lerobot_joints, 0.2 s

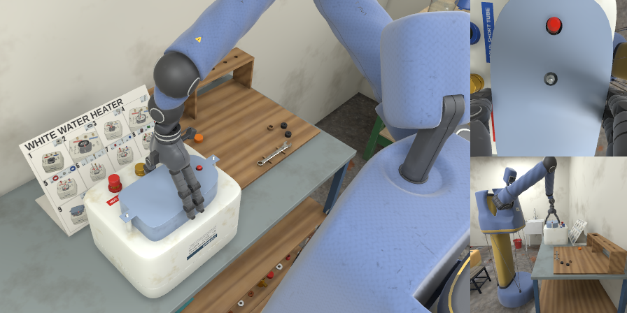R joints 120 10 -110 122 -63 18 17, 546 96 250, 0 -1 -100, -100 -6 0, 152, tips 0 -92 177, 15 90 179, -15 91 179. Torso joints 705. Base. Camera -84 528 1113, 50 -52 -70, -67 -74 7
{"j1.pos": 120.1, "j2.pos": 10.0, "j3.pos": -109.5, "j4.pos": 121.9, "j5.pos": -63.1, "j6.pos": 18.1, "j7.pos": 17.5, "grip.pos": 100, "thumb_x.pos": 0.0, "thumb_y.pos": -91.8, "thumb_z.pos": 177.1, "index_x.pos": 15.2, "index_y.pos": 90.3, "index_z.pos": 178.8, "middle_x.pos": -15.2, "middle_y.pos": 90.7, "middle_z.pos": 178.7, "t1.pos": 705.3, "forward.pos": 0.0, "left.pos": 0.0, "turn_left.pos": 0.0}

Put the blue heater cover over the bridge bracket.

{"j1.pos": 120.2, "j2.pos": 10.1, "j3.pos": -109.4, "j4.pos": 121.9, "j5.pos": -63.2, "j6.pos": 18.3, "j7.pos": 17.4, "grip.pos": 100, "thumb_x.pos": 0.0, "thumb_y.pos": -91.0, "thumb_z.pos": 177.6, "index_x.pos": 15.2, "index_y.pos": 89.5, "index_z.pos": 179.3, "middle_x.pos": -15.2, "middle_y.pos": 89.9, "middle_z.pos": 179.2, "t1.pos": 705.3, "forward.pos": 0.0, "left.pos": 0.0, "turn_left.pos": 0.0}
